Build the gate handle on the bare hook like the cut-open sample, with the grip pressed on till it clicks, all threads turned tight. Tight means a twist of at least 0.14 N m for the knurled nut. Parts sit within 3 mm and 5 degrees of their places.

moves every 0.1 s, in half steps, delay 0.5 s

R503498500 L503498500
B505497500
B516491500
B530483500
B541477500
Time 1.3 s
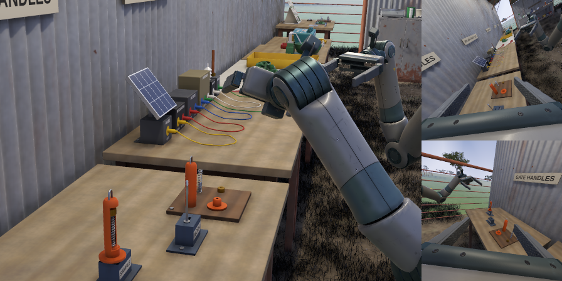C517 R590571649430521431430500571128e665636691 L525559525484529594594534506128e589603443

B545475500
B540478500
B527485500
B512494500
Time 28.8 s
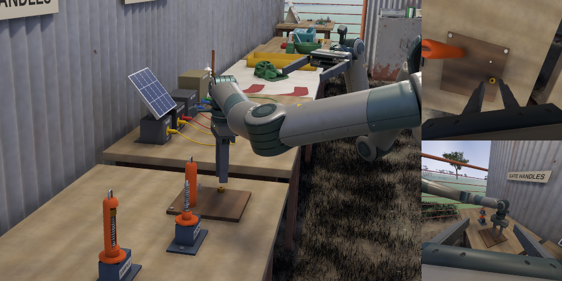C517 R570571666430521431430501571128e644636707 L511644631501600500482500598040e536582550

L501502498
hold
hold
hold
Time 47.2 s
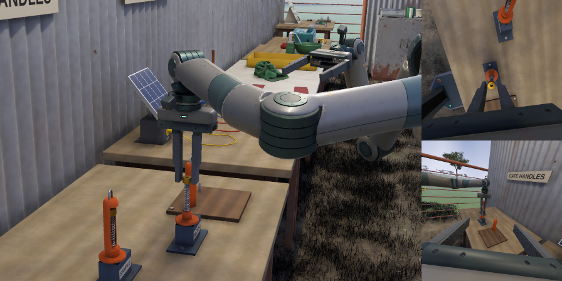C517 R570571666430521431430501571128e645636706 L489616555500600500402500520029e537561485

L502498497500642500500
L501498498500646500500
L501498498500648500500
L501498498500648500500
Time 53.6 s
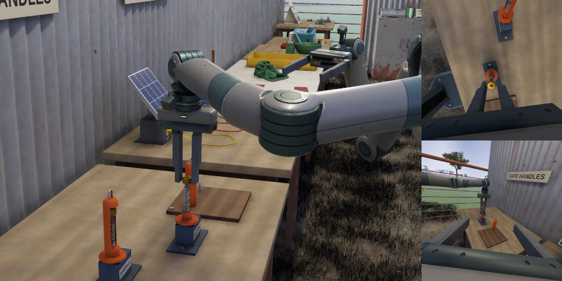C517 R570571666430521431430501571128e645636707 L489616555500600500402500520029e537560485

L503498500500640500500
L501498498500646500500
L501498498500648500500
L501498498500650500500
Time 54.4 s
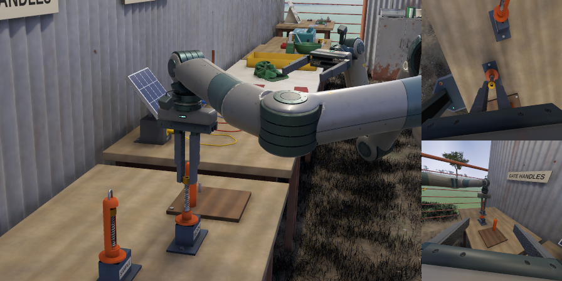C517 R570571666430521431430501571128e645636707 L489616555500600500411500546020e536560485

L503498500502648501500
L503498500502650501500
L502498501502650501500
L502498501502650501500
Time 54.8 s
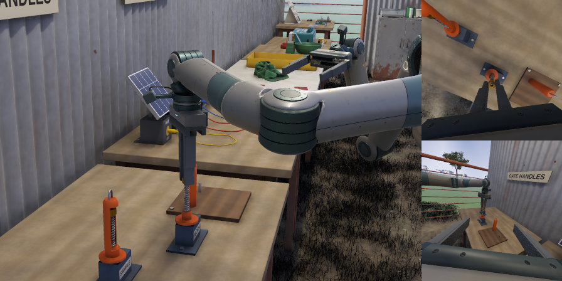C517 R570571666430521431430501571128e645636707 L489616555501600500475500597020e536559485

L502498501500648500500
L503498500500648500500
L503498500501648498500
L501498498501650498500
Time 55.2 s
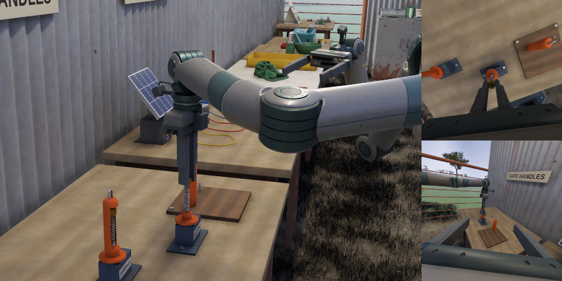C517 R570571666430521431430501571128e645636707 L489616554500600499555500584020e536558485

L501498498501650498500
L503498500501650498500
L503498500500648500500
L503498500500648500500
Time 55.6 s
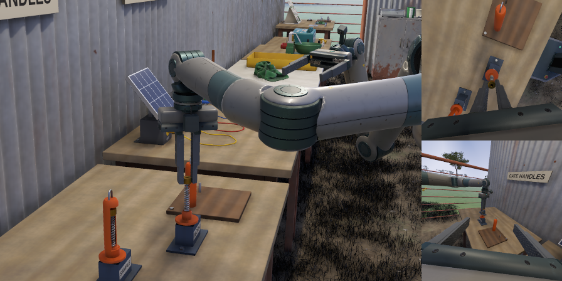C517 R570571666430521431430501571128e645636707 L489616555500600499599500515020e536558485

L503498500500648500500
L503498500501650498500
L503498500501650498500e499490502
L503498500501650498500
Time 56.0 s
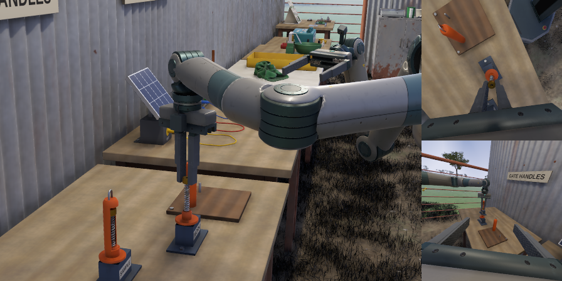C517 R570571666430521431430501571128e645636707 L489616555500600499577500437020e536557485

L503498500500642500500
L503498500500602500500
L503498500500558500500
hold
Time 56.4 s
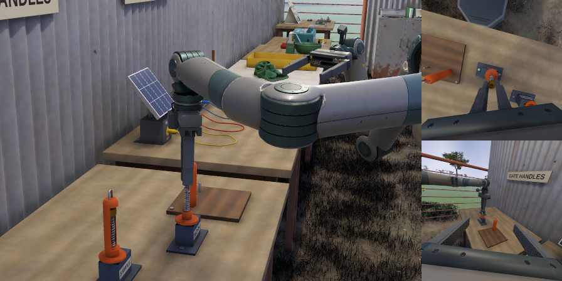C517 R570571666430521431430501571128e645636707 L489616555500600499495499400020e536556485

hold
hold
hold
L501498498501454498510
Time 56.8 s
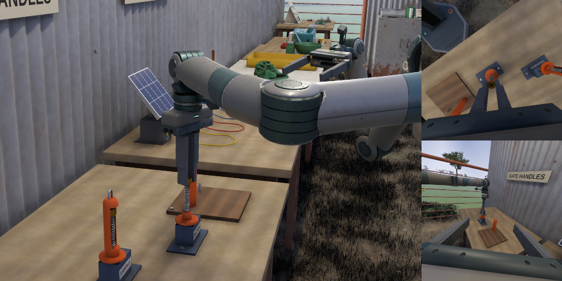C517 R570571666430521431430501571128e645636707 L489616555500600500433499425020e536555485

L501498498503408500509
L501498498502370501500
L502500497500358500500
L503498500500354500500
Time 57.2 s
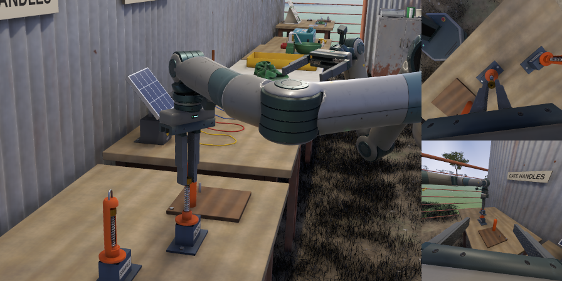C517 R570571666430521431430501571128e645636707 L489616555500600500426499432020e536555485

L503498500500352500500
L503498500500352500500
L503498500500354500500
L501498498500354500500
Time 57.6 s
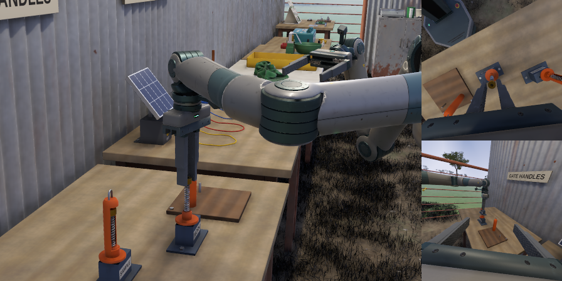C517 R570571666430521431430501571128e645636707 L489616555500600500457500410029e537556484

L501498498500354500500e498500506
Re497500500 L501498498500352500500
L503498500500352500500
L503500500500352500500
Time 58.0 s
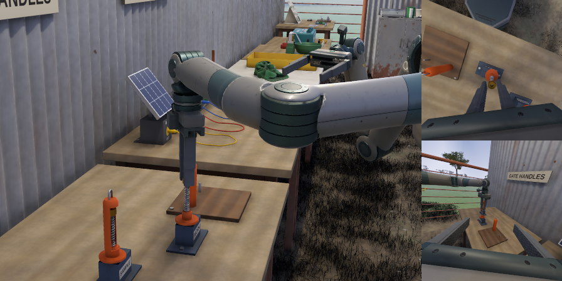C517 R570571666430521431430501571128e645636707 L489616555500600500547500412029e537557485

L501498498499354502500e500500500
Re497500500 L501498498499354502500
L501498498499354502500
L503496500502352501500
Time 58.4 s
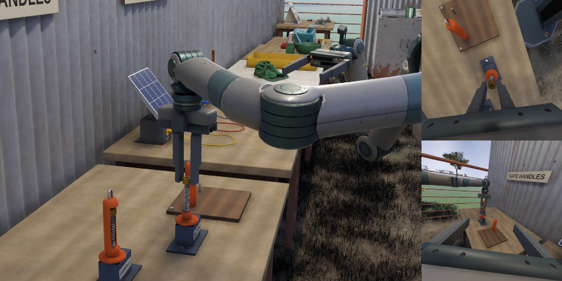C517 R570571666430521431430501571128e645636707 L489616555500600500593499464029e536557485

L503498500502352501500
L502498497500352500500
L501498498500354500500
L501500498500354500500
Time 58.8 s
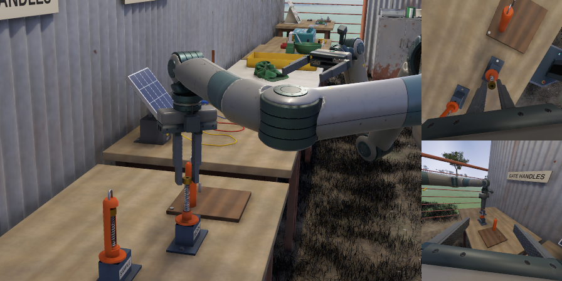C517 R570571666430521431430501571128e644636708 L489616555500600499590500544029e536558485

L503500500500354500500
L503498500500352500500
L503496500500352500500
L503498500500352500500
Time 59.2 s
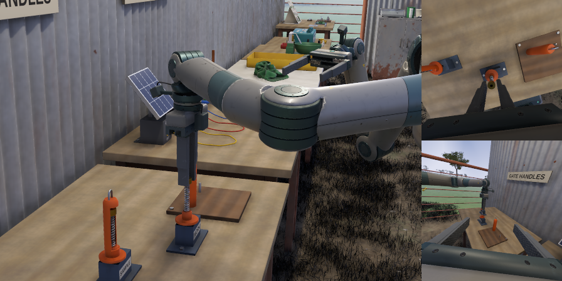C517 R570571666430521431430501571128e645636707 L489616555500600500528500596029e537558485

L503498500500354500500
L501500498500354500500
L501498498500360500500
L501498498500390500500
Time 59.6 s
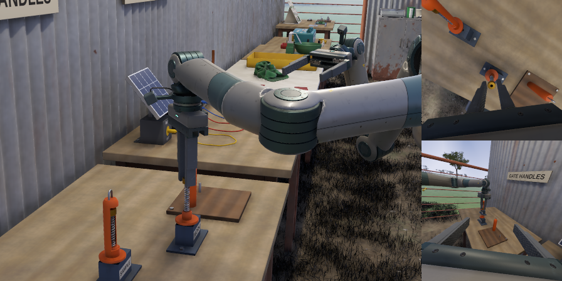C517 R570571666430521431430501571128e645636707 L489616555500600500449500586029e537559485

L503498500500436500483
L503498500500510500500
L503498500500574500500
L503498500500620500500
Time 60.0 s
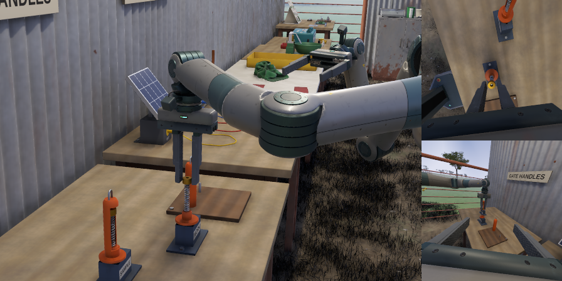C517 R570571666430521431430501571128e645636707 L489616555500600500402500520029e537561485

L501498498500638500500
L501498498500644500500
L501498498500646500500
L501498498500646500500
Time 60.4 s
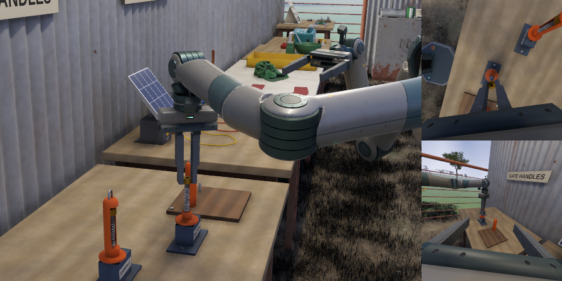C517 R570571666430521431430501571128e645636707 L489616555500600500402500481020e537562485

L501498498500646500500
L501498498500646500500
L501498498502646501500
L503498500502646501500
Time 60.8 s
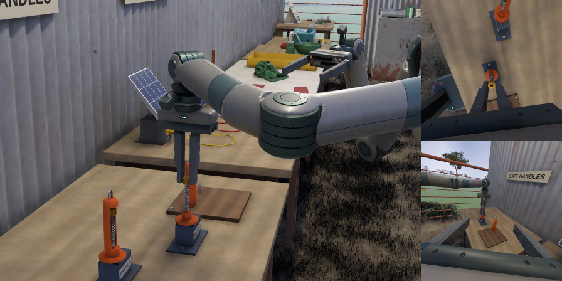C517 R570571666430521431430501571128e645636707 L489616555500600500416500554020e537561485

L503498500502644501500
L503498500502644501500
L501498498502646501500
L501498498502646501500
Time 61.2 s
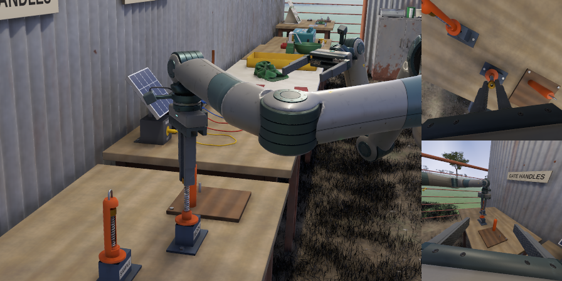C517 R570571666430521431430501571128e645636707 L489616555501600500472500596020e536560485

L502498501500646500500
L503498500500646500500
L503498500500646500500e498488503
L503498500500648500500
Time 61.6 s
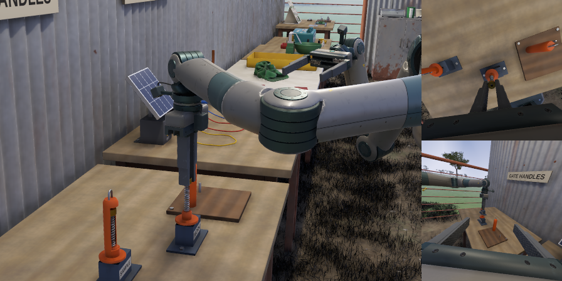C517 R570571666430521431430501571128e645636707 L489616555500600500550500586020e536559485

L503498500500640500500
L501498498500602500500
L501498498500558500500
hold
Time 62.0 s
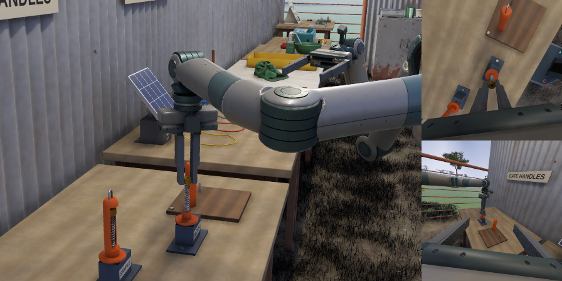C517 R570571666430521431430501571128e645636707 L489616555500600500599500513020e536558485

hold
hold
hold
L503498500500534500500
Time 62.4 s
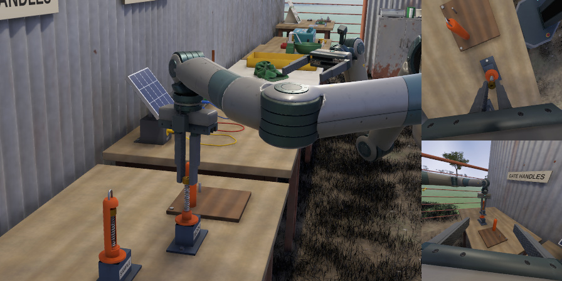C517 R570571666430521431430501571128e645636708 L489616555500600500587500450021e537557485

L503498500500568500500
L503498500500596500500
L501498498500598500500
L501498498500574500500
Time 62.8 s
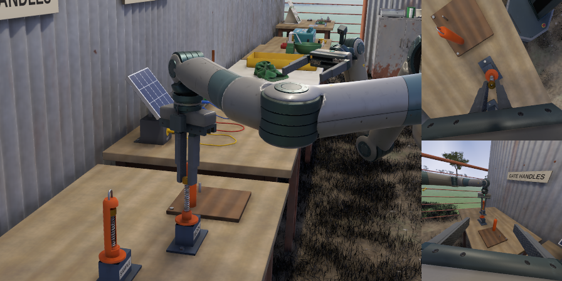C517 R570571666430521431430501571128e645636708 L489616555500600500581500442021e536557485

hold
hold
L503498500500506500500
hold
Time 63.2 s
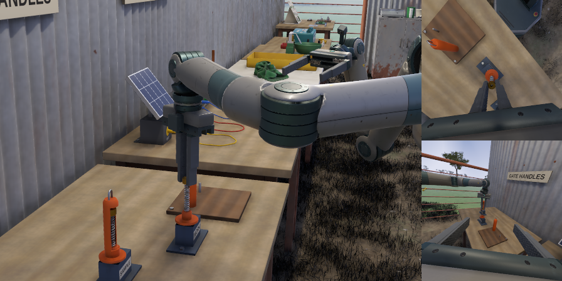C517 R570571666430521431430501571128e645636708 L489616555500600500562500422021e536556485

hold
hold
L503498500500534500500
L503498500500568500500
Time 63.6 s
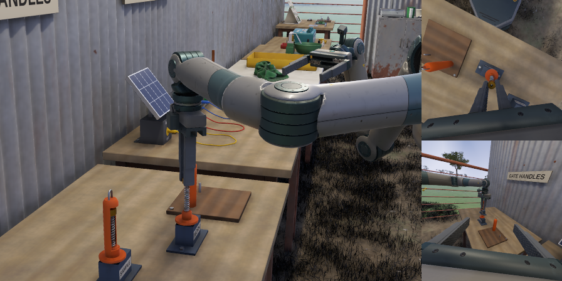C517 R570571666430521431430501571128e645636708 L489616555500600500534500406020e536556485

L501498498500594500500
L501498498500598500500
L501498498500574500500
hold
